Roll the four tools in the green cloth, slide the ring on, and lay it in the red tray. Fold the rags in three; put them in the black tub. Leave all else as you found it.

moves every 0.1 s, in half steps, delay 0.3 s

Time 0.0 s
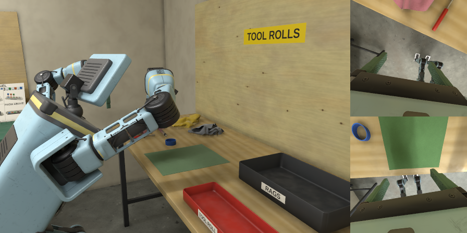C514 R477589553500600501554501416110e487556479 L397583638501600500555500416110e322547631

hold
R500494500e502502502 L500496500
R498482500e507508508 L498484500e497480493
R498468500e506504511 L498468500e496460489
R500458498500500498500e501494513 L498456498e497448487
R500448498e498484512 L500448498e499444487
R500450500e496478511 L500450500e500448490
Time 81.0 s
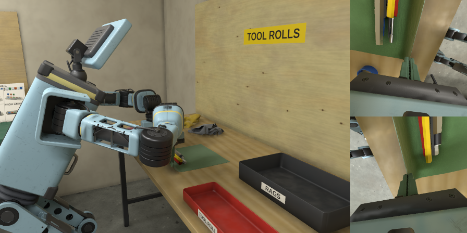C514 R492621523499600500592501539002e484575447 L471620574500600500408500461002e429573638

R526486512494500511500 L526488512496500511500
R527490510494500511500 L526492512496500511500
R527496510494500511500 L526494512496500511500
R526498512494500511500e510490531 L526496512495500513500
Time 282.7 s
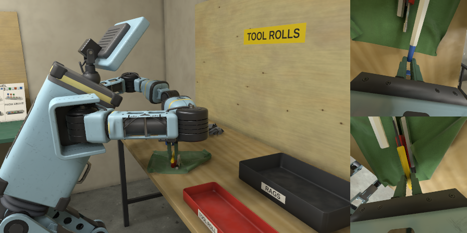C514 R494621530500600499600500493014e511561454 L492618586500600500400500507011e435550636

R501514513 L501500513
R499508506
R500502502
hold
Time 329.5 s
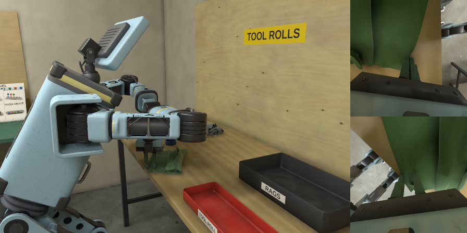C514 R470631529500600500600500493023e511567464 L470630574500600500400500507002e433554638

hold
R500504500500500500493
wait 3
R500504500500500500497
R502504500
R504504499500500500496
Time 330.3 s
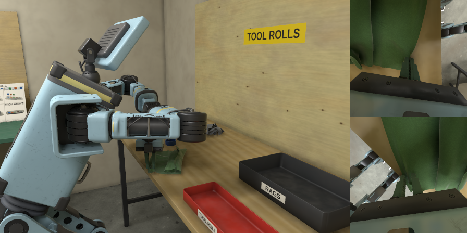C514 R470631529500600500600500493016e511567465 L470630574500600500400500507002e433554638

R506504499
R506504499500500500495
R506504499500500500495
R506504499
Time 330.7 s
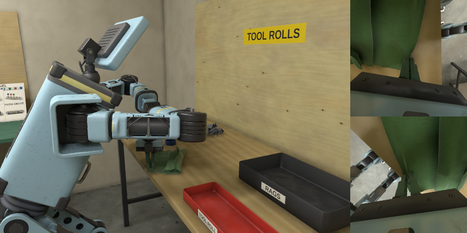C514 R470631529500600500600500494009e511567464 L470630574500600500400500507002e433554638

R508504500
hold
hold
hold
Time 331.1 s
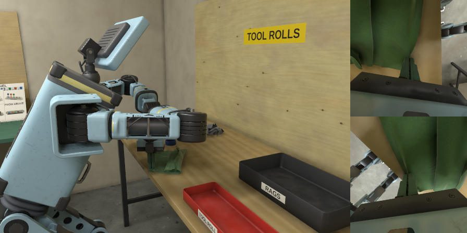C514 R471631529500600500600500494002e511567464 L470630574500600500400500507002e433554638

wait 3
R502498498 L502494500
R502490498 L504486501
R504482499 L506478501
R504476499 L506474499
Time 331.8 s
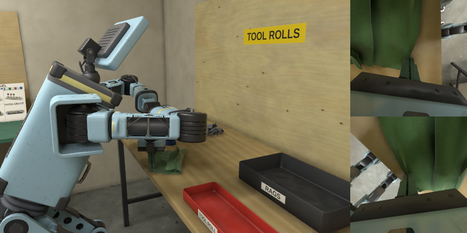C514 R472631529500600499600500494002e511567463 L470629574500600500400500507002e433554638

R504472499 L508472500
R506472499 L510470500
R510472500 L515468499
R515472499 L516466499
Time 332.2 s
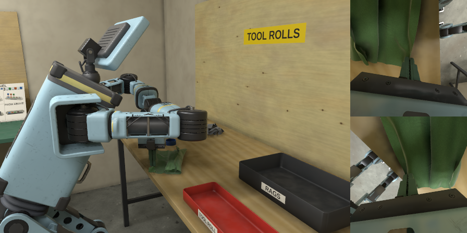C514 R473626529500600500600500494002e511564462 L472624574500600500400500507002e433552638

R516472499 L518468500
R516474499 L521470498
R516478499 L523472499500500502500
R518478500502500502500 L523476499
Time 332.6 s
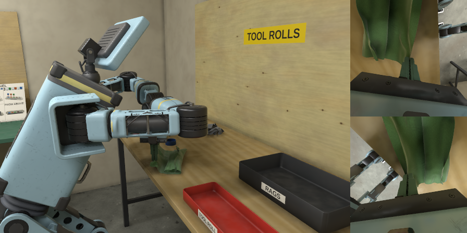C514 R475620529500600500600500493002e511561460 L475617574500600500400500507002e433549637

R523480499501500504500 L525478499501500504500
R525484499501500506500 L527480499501500506500
R525488499500500508500 L529484500500500508500
R525492499500500508500 L529490498500500508500e522492474
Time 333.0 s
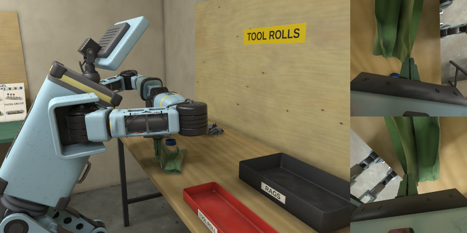C514 R479615529498600500600502493002e511559457 L480611573498600500400498507002e435547634

R527496497500500508500 L531494498502500509500
R527498497500500510500 L531498498502500509500
R529500498500500510500 L531500498500500508500
R527500499500500510500 L533500499500500508500
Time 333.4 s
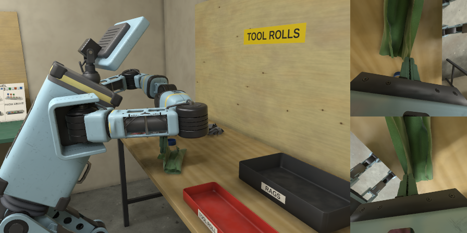C514 R485613528492600501599508494002e510559454 L486608573492600501401492507002e440545629

R527500499502500511500 L533500499500500508500
R525502497502500511500 L531502498500500508500
R525504497500500510500 L531504498500500508500
R523506499500500510500 L531508498502500509500
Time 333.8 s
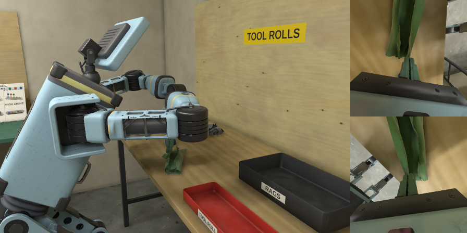C514 R491613528484599501598516494002e510561451 L493608572485599501401485507002e445547623

R522508501500500510500e500504498 L529514498502500509500
R521512498500500508500 L529520498500500508500
R518514500500500508500 L525522497500500508500
R515512499500500508500 L521520498501500506500e516514471
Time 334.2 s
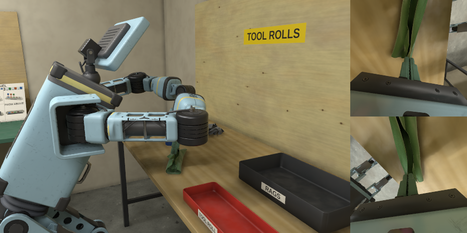C514 R496614527476597501597524494002e510563449 L500610572479598502403479507002e450550616

R512512500501500506500 L516522499501500504500e516510473
R510512500501500504500 L516522499501500504500
R508512500501500504500 L515522499499500504500
R506512499499500504500 L512524500499500504500
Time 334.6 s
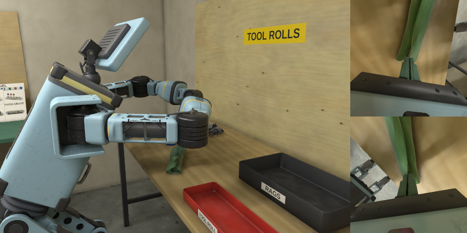C514 R499617527470595502595530494002e510565449 L505615572474596502404474507002e453554609

R506510499499500504500 L510524500501500504500
R504508499 L508520500
R504506499502500502500 L507514497500500502500
R502504500 L504510499500500502500
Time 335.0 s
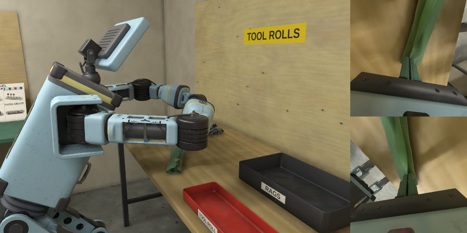C514 R501619527467594502594533494002e510567449 L508619572470596502405470506002e456558605

hold
hold
hold
hold
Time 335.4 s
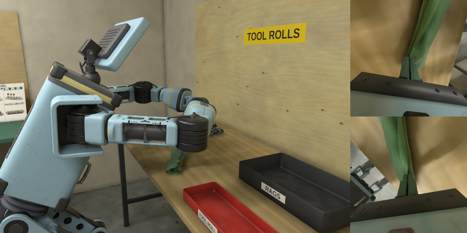C514 R501620527466594502594534494002e510568449 L509622571469595502405469506002e457560603

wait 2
L502502500
R502502500 L506504501
L508506500
R502502500 L511508498
R502502500 L508510500
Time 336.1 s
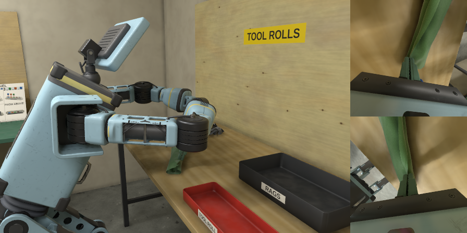C514 R501620527466594502594534494002e510568449 L509622571469595502405469506002e457560602

R502504498 L506512499
R502504498 L504510499
R502504500 L502510500
R502502500 L500512502
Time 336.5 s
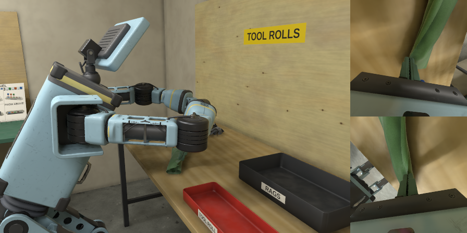C514 R502621527466594502594534494002e510568449 L511624571469595502405469506002e458562600

R502502500 L500512502
R502502498 L500510500
L500508500
R500502500 L498506500
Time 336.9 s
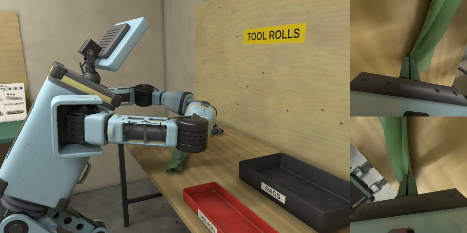C514 R502622527466594502594534494002e510568449 L511627571469595502405469506002e458563599

R500504500 L494504501
L491502502
L489502502
R502500500 L492502500
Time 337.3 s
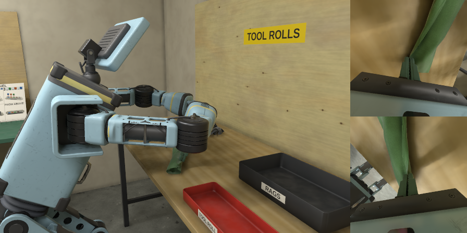C514 R503622527466594502594534494002e510569449 L510628571469595502405469506002e458564600

L494502501
hold
hold
hold
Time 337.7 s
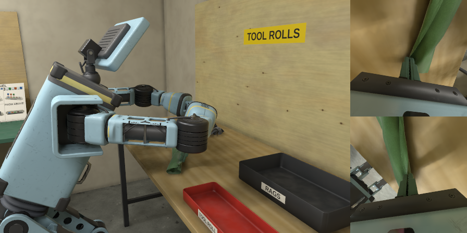C514 R503622527466594502594534494002e510569449 L509628571469595502405469506002e457564602

R500500500500500500505 L500500500500500500510
L500500500500500500505
R502500500500500500506 L502500500500500500507
R504500499 L504500499
R506500499500500500506 L504500499500500500511
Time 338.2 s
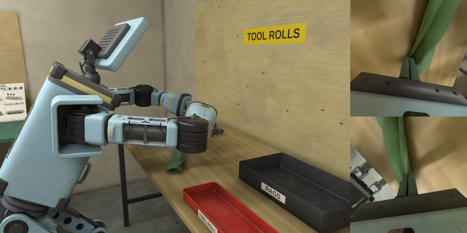C514 R503622527466594502594534494004e510569449 L509628571469595502405469506002e457564602

R508500500 L506500499
R510500500 L508496500500500500503
R513502499 L508492500
R515502499 L508486500500500498500
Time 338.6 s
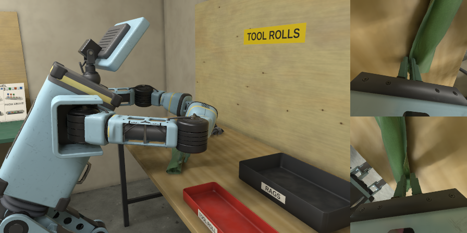C514 R504622527466594502594534494014e510569449 L510628571469595502405469506013e457564601

R515500499 L508478500501500496500e500480498
R512496500498500500507 L508474500501500494504
R510492502498500498500 L508472500501500494500
R508486502499500494507 L508472502499500494500
